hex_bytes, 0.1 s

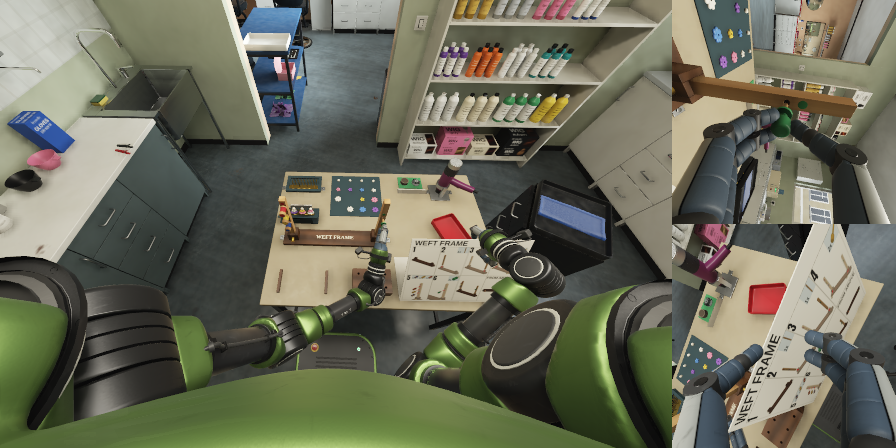R 452 634 302, 29 86 41, 46 25 -85, 45, tips 0 -32 145, 12 31 147, -12 30 147. L 180 739 419, 27 11 96, 0 -99 12, 10, tips 0 13 143, 12 -14 145, -12 -14 145. Base. Camera 955, 0 86 51, 100 0 0

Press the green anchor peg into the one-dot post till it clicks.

800800800800800800A408008008008008008008008008008118058277F3800803FFF800800800800800800800800800800800800
